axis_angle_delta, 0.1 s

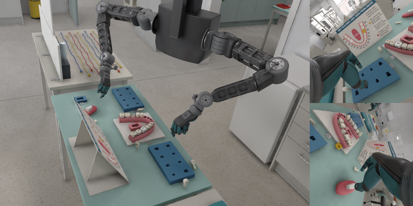R 371 -317 132, 41 -23 -88, 49 87 0, 28, tips 15 17 125, 15 77 126, 6 44 74, -10 40 66. L 413 272 172, 0 1 -100, -87 49 0, 28, tips 15 -17 124, 15 -77 125, 6 -43 74, -10 -40 66. Base. Camera 1443 750 1082, -71 -44 -55, -58 81 9

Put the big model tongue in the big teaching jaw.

right position: 0.2 -0.2 -0.1; rotation: 0.48 0.66 -0.58 2.6; gripper: 3.6; thumb: 0.0 -0.9 0.0; index: 0.0 0.8 0.0; middle: 0.0 0.0 0.0; ring: 0.0 0.0 0.0
left position: 0.0 0.0 0.0; gripper: 2.8; thumb: 0.0 0.0 0.0; index: 0.0 0.0 0.0; middle: 0.0 0.0 0.0; ring: 0.0 0.0 0.0
